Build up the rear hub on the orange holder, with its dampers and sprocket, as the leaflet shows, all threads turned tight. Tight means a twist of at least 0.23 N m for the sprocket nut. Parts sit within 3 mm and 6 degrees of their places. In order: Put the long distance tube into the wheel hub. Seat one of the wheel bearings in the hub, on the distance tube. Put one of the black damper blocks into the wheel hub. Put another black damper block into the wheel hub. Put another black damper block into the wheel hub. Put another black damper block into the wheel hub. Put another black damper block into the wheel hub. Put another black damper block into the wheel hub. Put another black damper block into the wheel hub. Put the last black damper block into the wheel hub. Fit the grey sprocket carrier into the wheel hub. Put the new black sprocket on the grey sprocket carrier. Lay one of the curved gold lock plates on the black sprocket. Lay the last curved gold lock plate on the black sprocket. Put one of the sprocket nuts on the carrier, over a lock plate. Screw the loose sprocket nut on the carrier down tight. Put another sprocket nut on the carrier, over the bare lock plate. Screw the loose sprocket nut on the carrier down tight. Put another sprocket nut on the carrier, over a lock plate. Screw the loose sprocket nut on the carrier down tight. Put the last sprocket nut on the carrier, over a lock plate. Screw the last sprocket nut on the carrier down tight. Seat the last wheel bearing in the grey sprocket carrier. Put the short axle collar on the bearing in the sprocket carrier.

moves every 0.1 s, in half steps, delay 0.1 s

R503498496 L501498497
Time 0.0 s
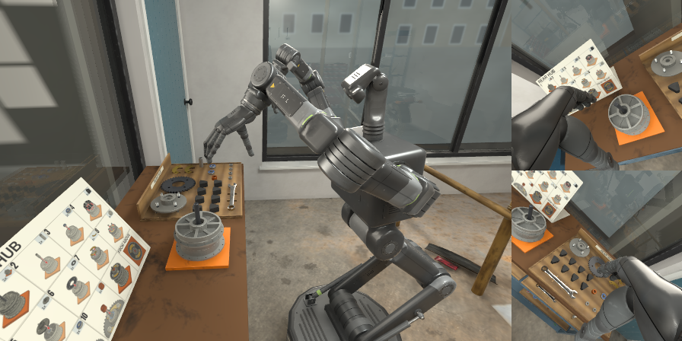C526 R505566518500600500403500478096t515488623i521606624m504606625r487607622l472604602e565550586 L482575430500600500597500523096t515512623i521394624m504394625r487393622l472396602e545555372

B505499500
B517497501
L499500498 B532495503
B543494504
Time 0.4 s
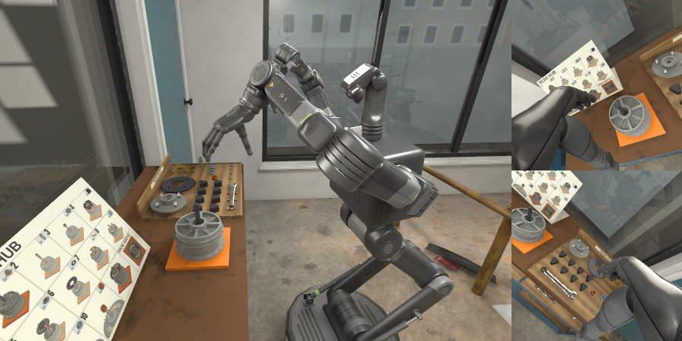C526 R501565517499600500403499477096t515488623i521606624m504606625r487607622l472604602e558550585 L478573429499600500597501523096t515512623i521394624m504394625r487393622l472396602e539555372

B546494504
B540494503
B527496502
hold
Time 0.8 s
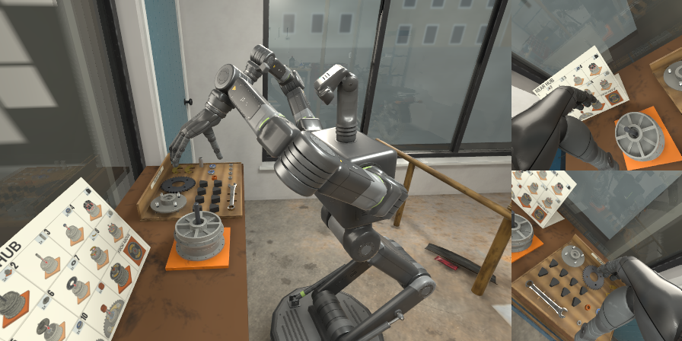C526 R479567514501600500403501476096t515488623i521606624m504606625r487607622l472604602e540550583 L457576426501600500597499524096t515512623i521394624m504394625r487393622l472396602e524555370

hold
hold
R499498498
hold
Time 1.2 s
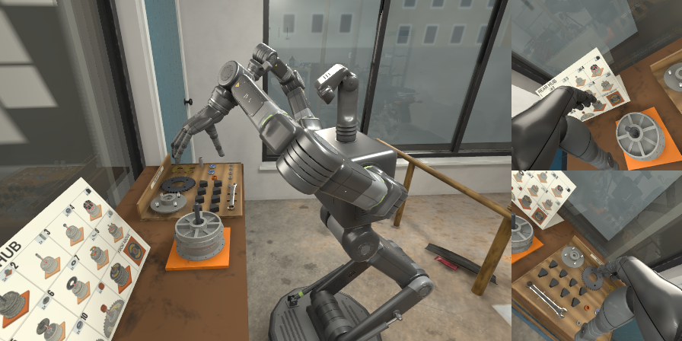C526 R483565515499600500403499476096t515488623i521606624m504606625r487607622l472604602e541550583 L461574427500600500597501524096t515512623i521394624m504394625r487393622l472396602e524555370

hold
hold
hold
hold
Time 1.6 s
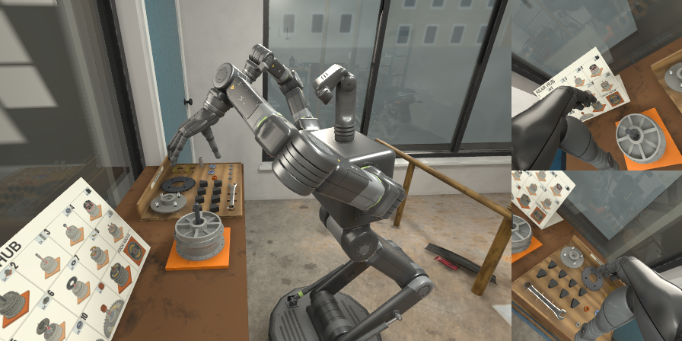C526 R481566515500600500403500476096t515488623i521606624m504606625r487607622l472604602e540550583 L459575426500600500597500524096t515512623i521394624m504394625r487393622l472396602e524555370

hold
hold
R502492499e506492499 L502492499e492506502
R504476498e517472498 L504476498e485508505
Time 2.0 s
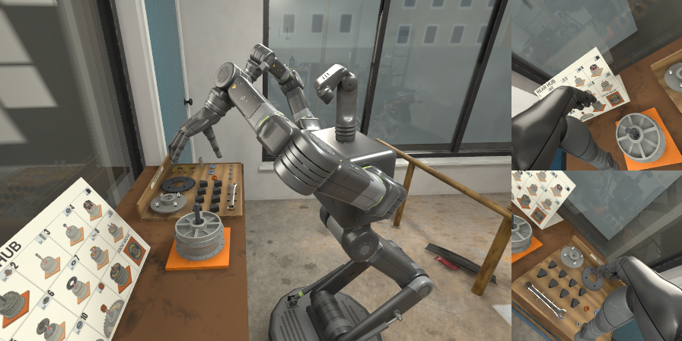C526 R481566515500600500403500476096t515488623i521606624m504606625r487607622l472604602e541549583 L460574427500600500597500524096t515512623i521394624m504394625r487393622l472396602e523555370

R506458499e525450496 L506458499e483502511
R508444498501500502500e526438494 L506444499499500503500e483492515
R505442497e521438494 L504442498e487486518
R501450497e516444496 L501452497500500500500e490482516
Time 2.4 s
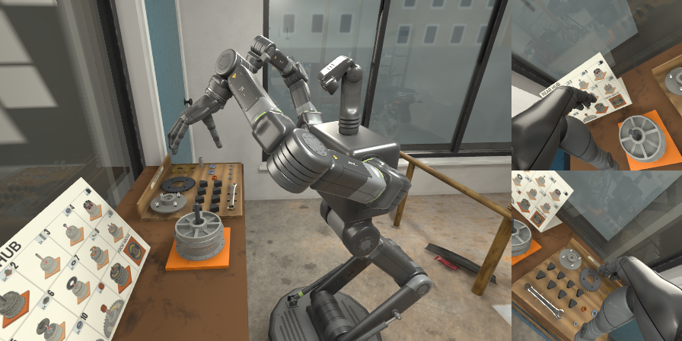C526 R482556515499600500403499476096t515488623i521606624m504606625r487607622l472604602e545538582 L460564427499600500597501524096t515512623i521394624m504394625r487393622l472396602e520554373

R499456498e513446498 L501458497e491480513
R499456498e513446498 L499458498e493480513
R498454496e512444496 L498456496e492480515
R500458496e510448497 L499462498e490486516
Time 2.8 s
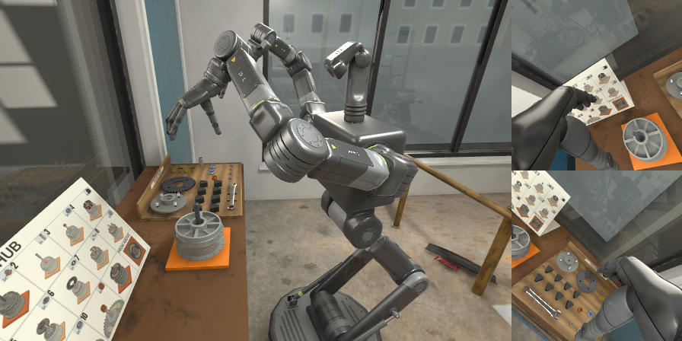C526 R482547515500600500403500476096t515488623i521606624m504606625r487607622l472604602e548527581 L460555427500600500597500524096t515512623i521394624m504394625r487393622l472396602e519550375

R500468496e507452501 L500470496e489492514
R498482496499500498500e505468502 L498484496e487506513
L499496498499500498500e488512513
Le495508507
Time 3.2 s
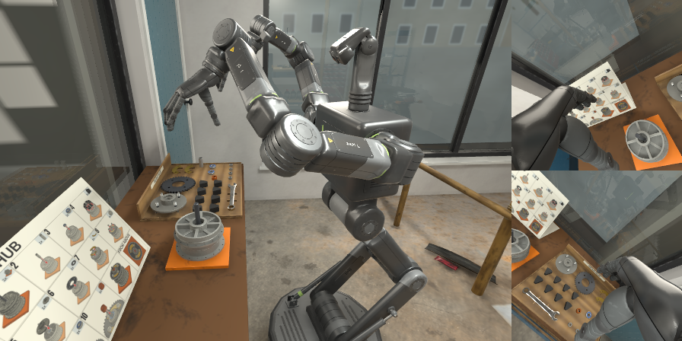C526 R481543515501600500403501476096t515488623i521606624m504606625r487607622l472604602e549520581 L460552427500600500597500524096t515512623i521394624m504394625r487393622l472396602e516550378

hold
L503496496
hold
hold
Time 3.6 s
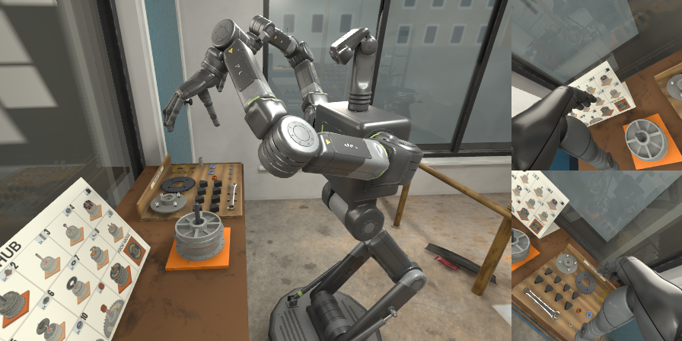C526 R481543515501600499403500476096t515488623i521606624m504606625r487607622l472604602e549520581 L460552427500600499597500524096t515512623i521394624m504394625r487393622l472396602e516550378

R502498495497502499500
R500500491490502498500
R500504487482506496500
R501504479471508492500
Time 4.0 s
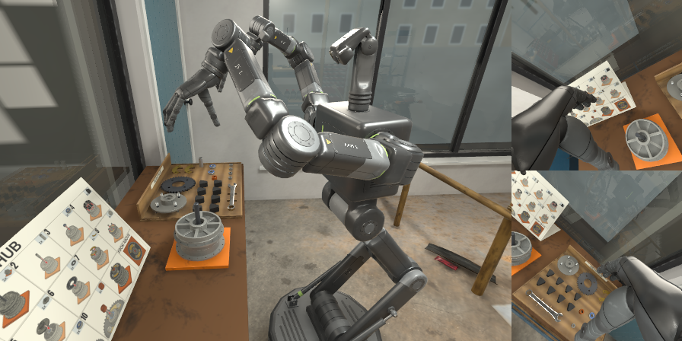C526 R481544513502600493402500478096t515488623i521606624m504606625r487607622l472604602e548521582 L460552426500600499597500524096t515512623i521394624m504394625r487393622l472396602e516550378

R500504473462512488500e497516513
R499502467454514485500e498520514
R498498461445518480500e497524517
R497492459436522474500e493534521
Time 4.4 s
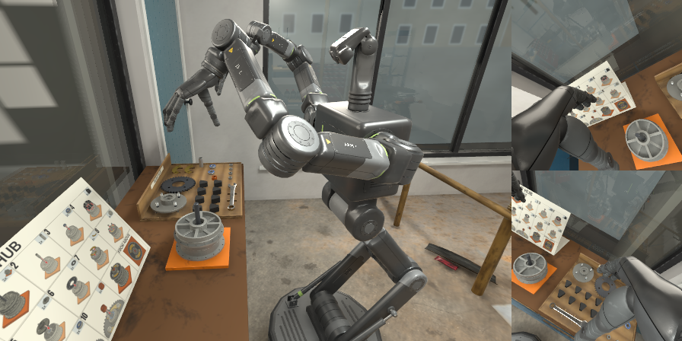C526 R481544506510592463401506487096t515488623i521606624m504606625r487607622l472604602e547525585 L460552426500600499597500524096t515512623i521394624m504394625r487393622l472396602e516550378

R493484459428526469500e492538524
R490478462423528463500e490542525
R487468464416530453500e490546525
R481460471410532445500e490552525
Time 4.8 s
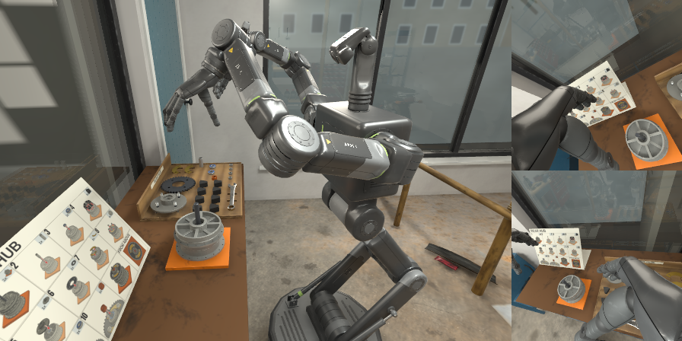C526 R479539497519556419404528497096t515488623i521606624m504606625r487607622l472604602e546533589 L460552427500600499597500524096t515512623i521394624m504394625r487393622l472396602e516550378

R471452483406534438500e488556526
R461448497400536430500e488560524
R449450514397534420500e487564522
R437460531393530413500e486568521
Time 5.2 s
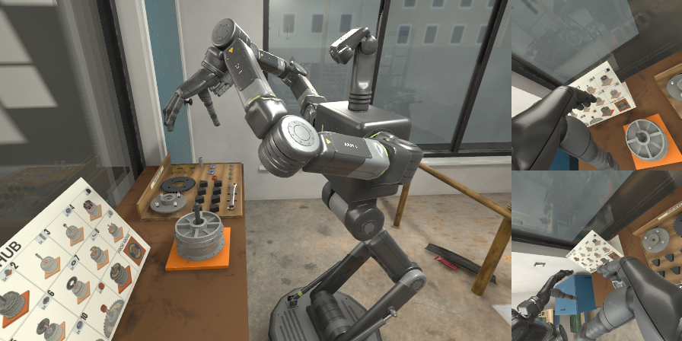C526 R471527495506484401427566485096t515488623i521606624m504606625r487607622l472604602e543544594 L460552426500600500597500524096t515512623i521394624m504394625r487393622l472396602e516550378

R426470548390528405500
R417490562387526400500
R411514572386522394500
R405542579382518389500
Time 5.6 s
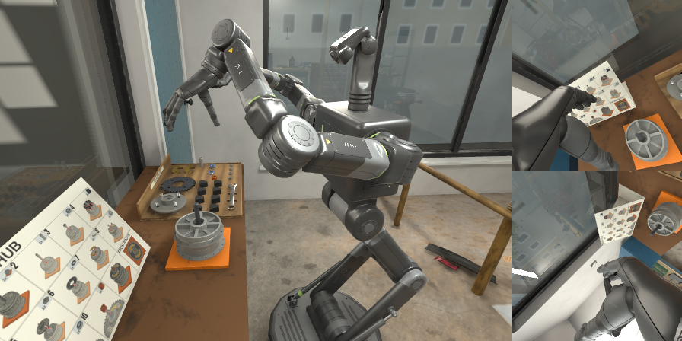C526 R452522509457431442473572436096t515488623i521606624m504606625r487607622l472604602e540558597 L460552427500600499597500524096t515512623i521394624m504394625r487393622l472396602e516550378

R404570582380516390500
R404600584373518385500
R408620589370522384500
R420622590377528394500
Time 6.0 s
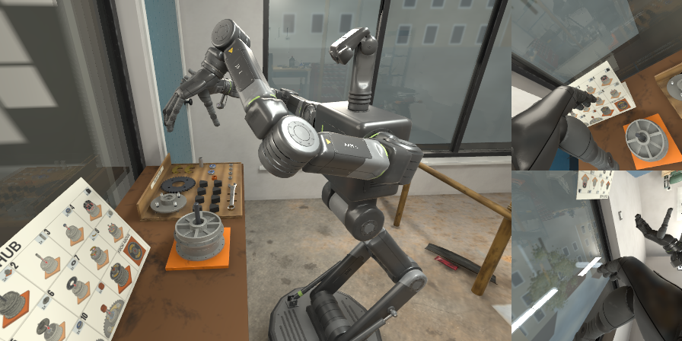C526 R431542528406465502496505400096t515488623i521606624m504606625r487607622l472604602e537574597 L459552426500600499597500524096t515512623i521394624m504394625r487393622l472396602e516550378

R438610590395532407500
R457590584414534422500
R474578578427534429500e497508499
R488574564434530435500e491512496
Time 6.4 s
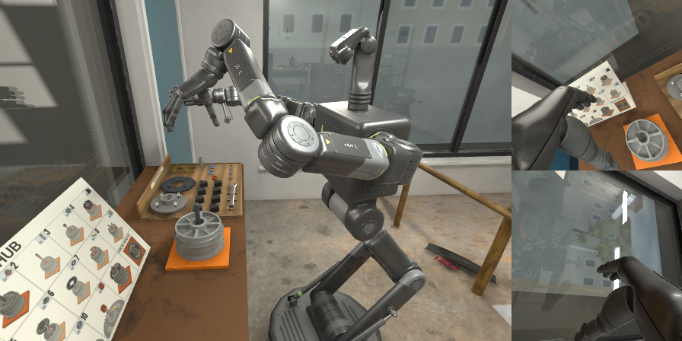C526 R421563545406526524467458415096t515488623i521606624m504606625r487607622l472604602e536578597 L459552426500600499597500524096t515512623i521394624m504394625r487393622l472396602e516550378

R500578554441528436500e497508499
R512574541449524438500e497500499
R523570533456522439500e497498499
R532564529464518442500e497494499
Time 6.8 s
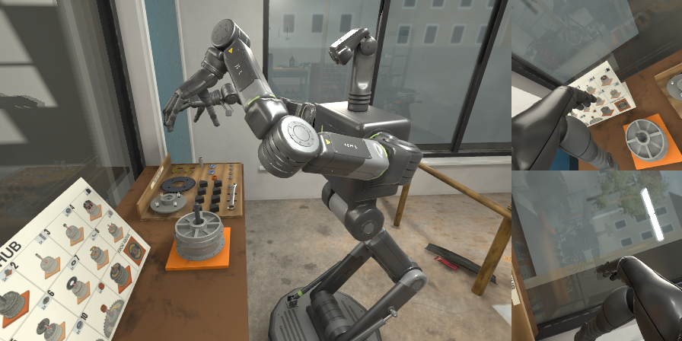C526 R422583556437576518429454446096t515488623i521606624m504606625r487607622l472604602e535580596 L459552427500600499597500524096t515512623i521394624m504394625r487393622l472396602e516550378

R541562524472514445500e504490503
R547552521478512448500e506486504
R550542520485508452500
R549530518487506457500
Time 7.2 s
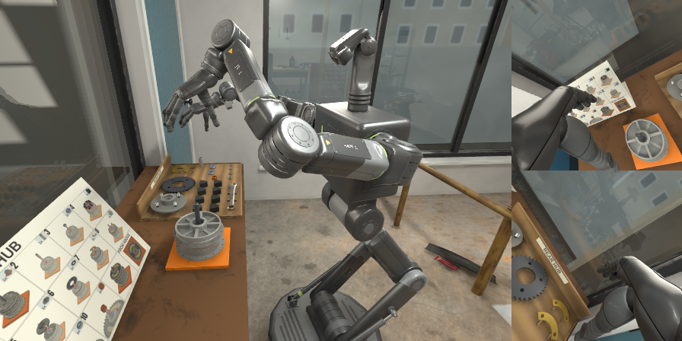C526 R432595560471595508412476459096t515488623i521606624m504606625r487607622l472604602e535577597 L459552427500600499597500524096t515512623i521394624m504394625r487393622l472396602e516550378

R547526512490502462500
R543518510491500469500
R538512505493500472500
R530506505495500480500
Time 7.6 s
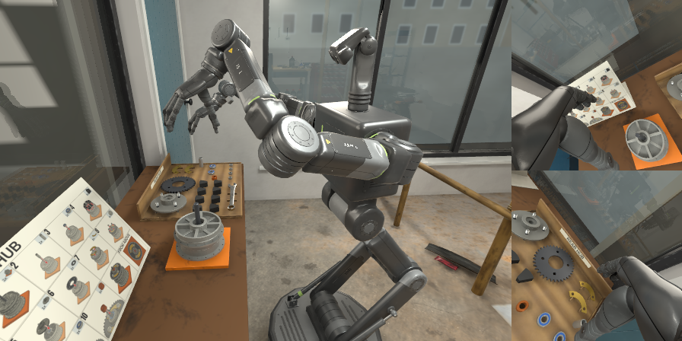C526 R441600563494600502408495461096t515488623i521606624m504606625r487607622l472604602e536574597 L459552426500600499597500524096t515512623i521394624m504394625r487393622l472396602e516550378

R521502501495500487500
R512498501499500494500
hold
R504498498
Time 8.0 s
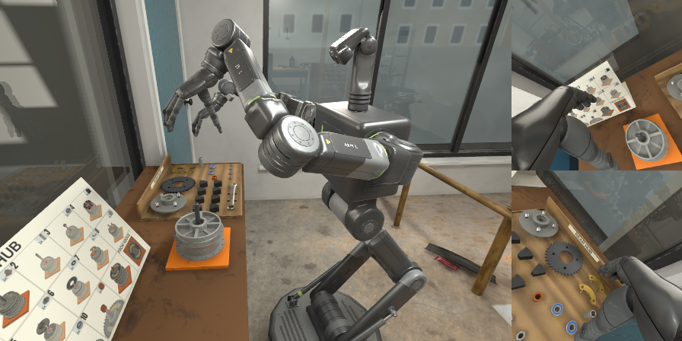C526 R444601563500600500408500461096t515488623i521606624m504606625r487607622l472604602e536575597 L459552426500600499597500524096t515512623i521394624m504394625r487393622l472396602e516550378

hold
hold
hold
hold
R501496497
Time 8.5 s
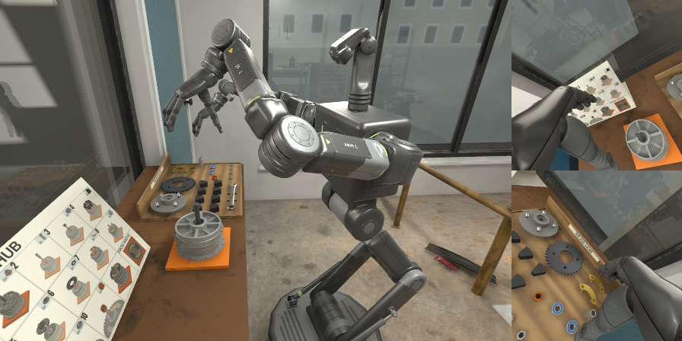C526 R444601563500600500408500461096t515488623i521606624m504606625r487607622l472604602e537573597 L459552426500600499597500524096t515512623i521394624m504394625r487393622l472396602e516550378

R503494496
hold
hold
hold
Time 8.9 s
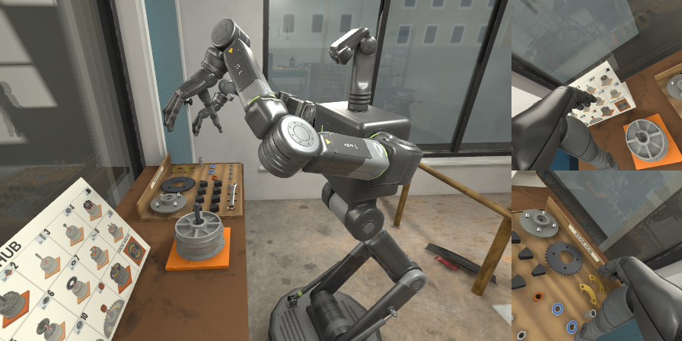C526 R444601563500600500408500461096t515488623i521606624m504606625r487607622l472604602e537574597 L459552426500600499597500524096t515512623i521394624m504394625r487393622l472396602e516550378

hold
Rr500497501
Ri501500500m501500500r500476499l501488505
Ri502500500m502500500r501442481l505457504
Ri502500500r502441455l507438480
Rr503464451l505452456
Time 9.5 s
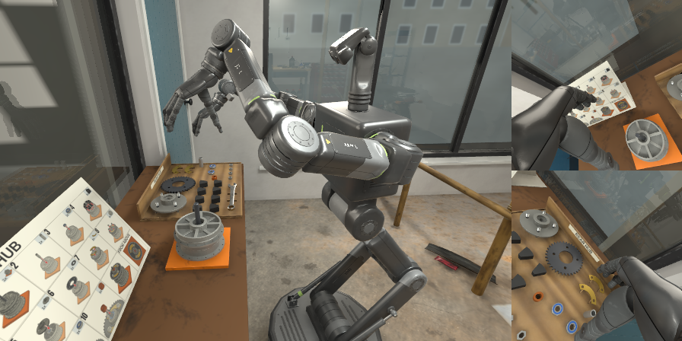C526 R444601563500600500408500461096t515488623i523605624m505606625r488560612l475573609e537574597 L459552426500600499597500524096t515512623i521394624m504394625r487393622l472396602e516550378

Rl503480459
hold
Rr500500497l500501492
R500500500t500504501i500493501m500496500r500501496 L512502487
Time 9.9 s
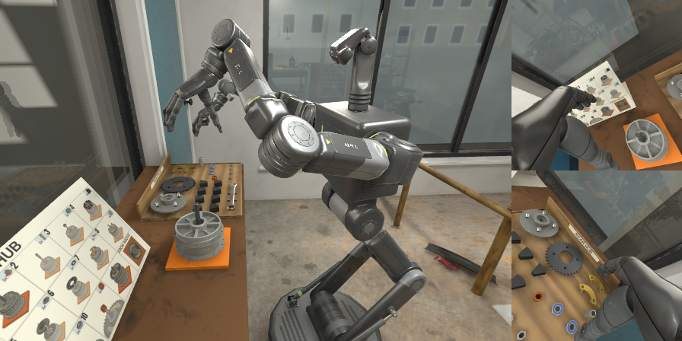C526 R444601563500600500408500461096t515488623i523606624m506606625r490539570l479538563e537574597 L459552426500600499597500524096t515512623i521394624m504394625r487393622l472396602e516550378

R495508507t500509501i500488501m500490500r500501496 L536516455e529500443
R487522518t500511501i501486501m500488500 L566532413e561508391
R473542531t500513500i501488500m500488500 L599550367503500501500e590534358
R461560547t500512500i500489500m500488500 L621562341e617562349
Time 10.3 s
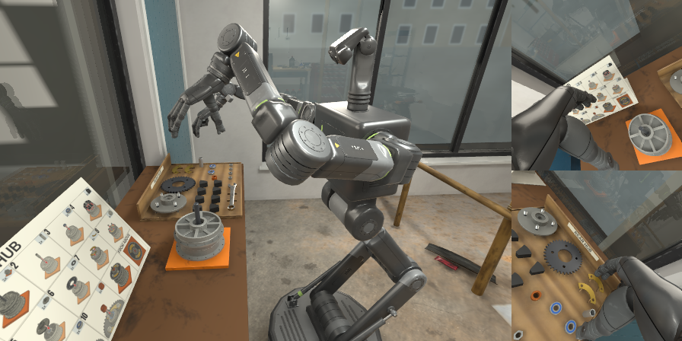C526 R442604566500600500408500461080t515498624i524591626m506595625r490540566l478539560e535578596 L468556416500600499597500524096t515512623i521394624m504394625r487393622l472396602e527553360

R451576558t500512500i500489500m500488500 L631570329e647574352
R450578561502500499500t500513500i500489500m500488500 L629566334e673568377
R456578556t500511500i500495500m500489500 L625562343e697560399
R466572544t500503500i500496500m500495500 L617558354e713548429
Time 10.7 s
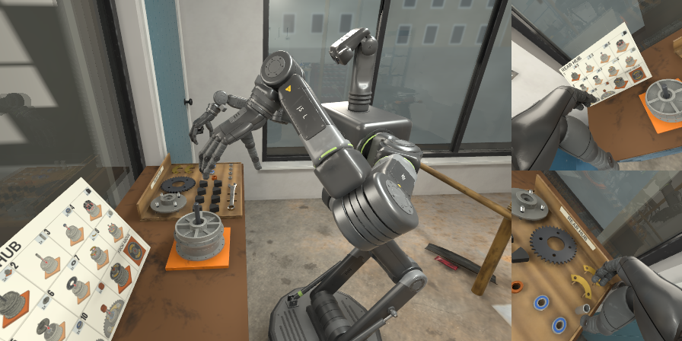C526 R432619577501600500408500461050t515514624i524577626m506580625r490540566l478539560e527590591 L493570383499600500597501524096t515512623i521394624m504394625r487393622l472396602e561567333

R479560530t500502500m501496500 L603552367e708528460
R491542513501500502500i500498500m500499500 L587540392e682506489
R497526504t501515498i499492499m500492498r500500498l501501498 L556526429
Rt500502500i500499500m500499500r499500500l501500500 L524512468
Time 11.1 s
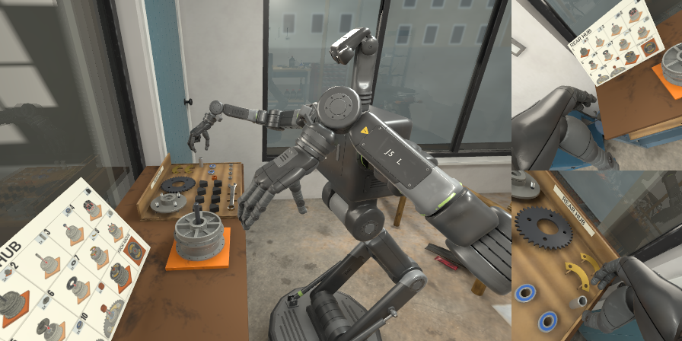C526 R429630582500600500408500461042t515518624i524574626m506575625r490540566l478539560e525595589 L512580359499600500597500524096t515512623i521394624m504394625r487393622l472396602e597570329

Rr500500501
Rr500500501l500500501
hold
Ri500501500m500501500
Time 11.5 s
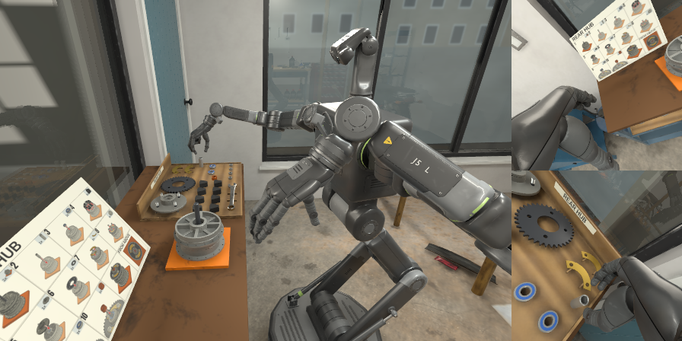C526 R428631582500600500408500461039t515520624i524574626m506574625r490540566l479539560e525595589 L514581357500600500597500524096t515512623i521394624m504394625r487393622l472396602e598570329

hold
L501498497
L500498496
hold
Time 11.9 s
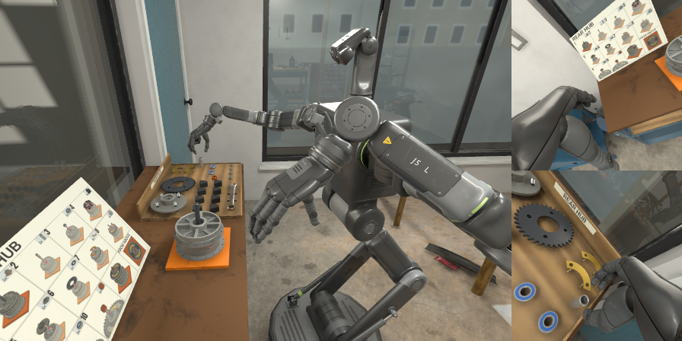C526 R428631582500600500408500461041t515519624i524574626m506574625r490540566l479539560e525595589 L514580357500600500597500524096t515512623i521394624m504394625r487393622l472396602e598570329

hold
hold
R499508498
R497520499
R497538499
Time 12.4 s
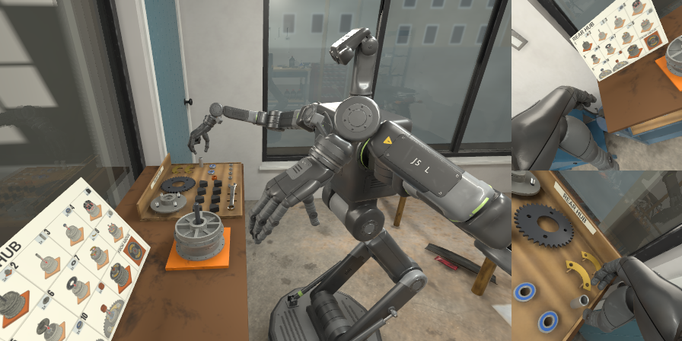C526 R428632582500600500408500461041t515519624i524574626m506574625r490540566l479539560e525595589 L514580357500600500597500524096t515512623i521394624m504394625r487393622l472396602e598570329

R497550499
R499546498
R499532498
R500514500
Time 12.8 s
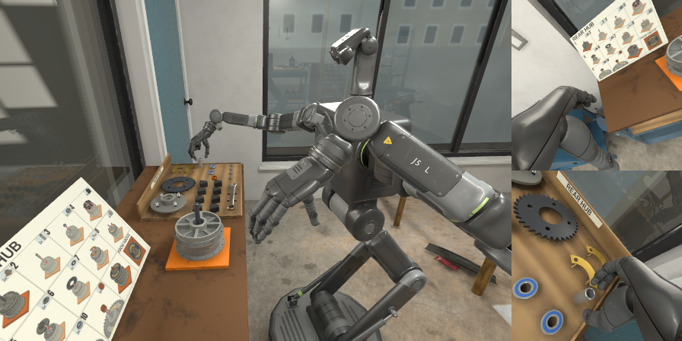C526 R428641582500600500408500461041t515519624i524574626m506574625r490540566l479539560e525599588 L514580357500600500597500524096t515512623i521394624m504394625r487393622l472396602e598570329

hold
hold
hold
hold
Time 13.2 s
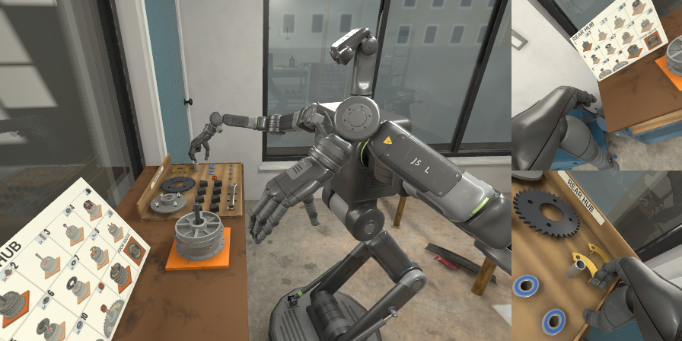C526 R428642582500600500408500461041t515519624i524574626m506574625r490540566l479539560e525600587 L514580357500600500597500524096t515512623i521394624m504394625r487393622l472396602e598570329

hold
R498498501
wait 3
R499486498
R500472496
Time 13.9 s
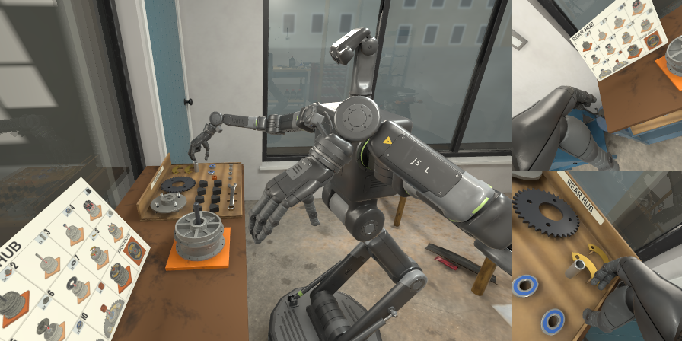C526 R428642582500600500408500461041t515519624i524574626m506574625r490540566l479539560e525599587 L514580357500600500597500524096t515512623i521394624m504394625r487393622l472396602e598570329

R498450487
R495442473
R487452448
R484476428
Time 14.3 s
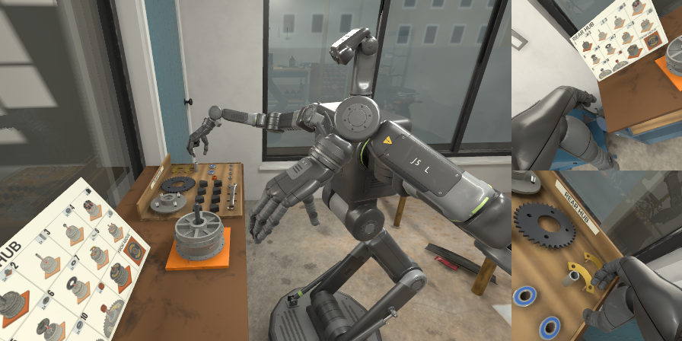C526 R426632577500600500408500461041t515519624i524574626m506574625r490540566l479539560e523597587 L514580357500600500597500524096t515512623i521394624m504394625r487393622l472396602e598570329

R486492433500500500500
R491496455
R495498478
hold
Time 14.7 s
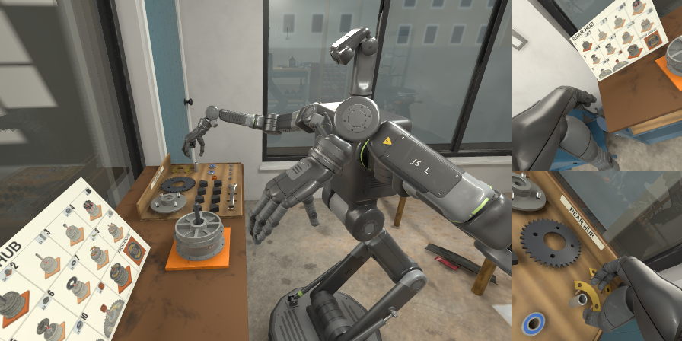C526 R424631567500600500408500461041t515519624i524574626m506574625r490540566l479539560e521599585 L514580356500600500597500524096t515512623i521394624m504394625r487393622l472396602e598570329

hold
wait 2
R500508500
R502520499
R502538499
